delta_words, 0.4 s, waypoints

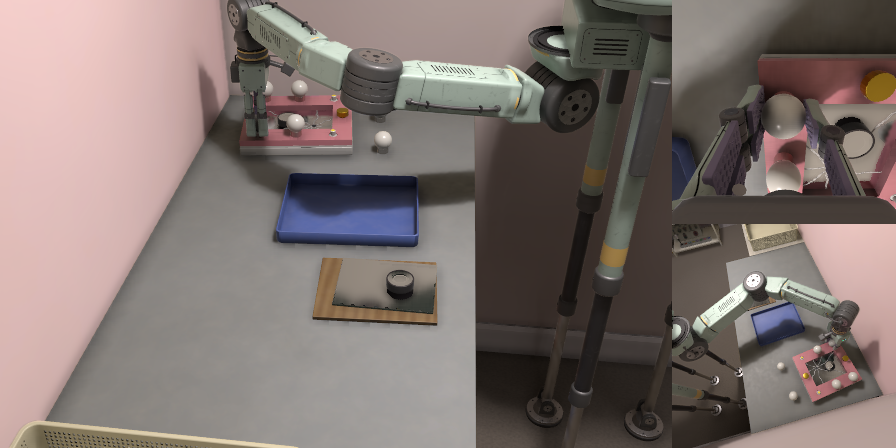R -179 791 1527, 0 100 0, 1 0 100, 36. Base. Camera 860, -1 57 82, 100 2 0

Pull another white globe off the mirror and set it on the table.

R up 11 tipaway 0 close 9 B500500500
